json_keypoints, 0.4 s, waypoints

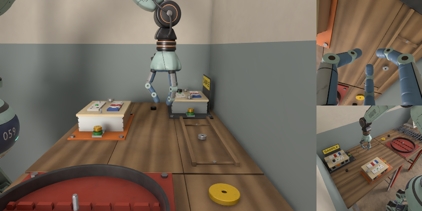R 548 21 107, -1 0 -100, 98 -17 -1, 34, tips 0 -25 147, 21 12 146, -21 13 147. Base. Camera 464 -718 271, 8 97 -24, 100 -8 0
{"arm": {"points": [548.7, 20.9, 227.2, 521.1, 25.9, 107.5, 574.1, 16.5, 107.0], "thumb": [0.0, -25.3, 146.6], "index": [21.3, 12.2, 146.2], "middle": [-21.3, 12.9, 146.8]}, "base": [0.0, 0.0, 0.000]}

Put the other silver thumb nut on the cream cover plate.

{"arm": {"points": [622.5, -43.6, 211.3, 596.1, -51.0, 91.4, 648.2, -37.5, 91.2], "thumb": [0.0, -24.9, 146.8], "index": [21.5, 12.4, 146.2], "middle": [-21.7, 13.0, 146.9]}, "base": [0.0, -0.2, 0.000]}
